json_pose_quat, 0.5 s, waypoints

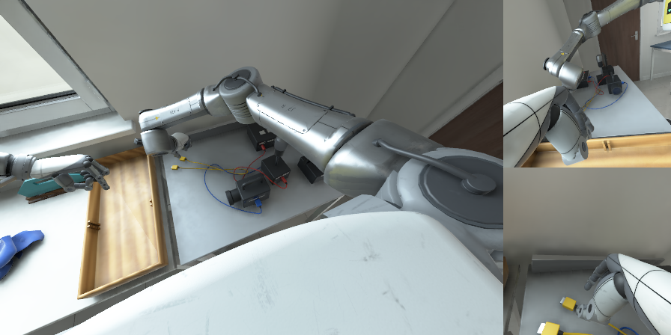R 680 93 77, 12 14 -98, 77 -64 0, 17, tips 15 27 134, 16 74 135, 7 47 80, -11 44 71. L 503 310 222, -28 -23 -93, -33 93 -13, 0, tips 23 -48 87, 19 -51 134, 7 -47 80, -11 -43 72. Base. Head -23 58. Camera 120 -23 696, 49 -21 -85, -38 -92 0
{"right": {"position": [0.680, 0.093, 0.077], "rotation": [0.039, -0.901, -0.423, -0.082], "gripper": 0.017, "thumb": [0.015, 0.027, 0.134], "index": [0.016, 0.074, 0.135], "middle": [0.007, 0.047, 0.080], "ring": [-0.011, 0.044, 0.071]}, "left": {"position": [0.503, 0.310, 0.222], "rotation": [0.158, 0.155, -0.970, 0.095], "gripper": 0.000, "thumb": [0.023, -0.048, 0.087], "index": [0.019, -0.051, 0.134], "middle": [0.007, -0.047, 0.080], "ring": [-0.011, -0.043, 0.072]}, "base": [0.000, 0.000, 0.000], "head": [-0.394, 1.009]}

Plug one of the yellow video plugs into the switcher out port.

{"right": {"position": [0.690, 0.102, 0.014], "rotation": [0.039, -0.897, -0.431, -0.087], "thumb": [0.014, 0.026, 0.134], "ring": [-0.011, 0.043, 0.071]}, "left": {"thumb": [0.023, -0.049, 0.087]}}
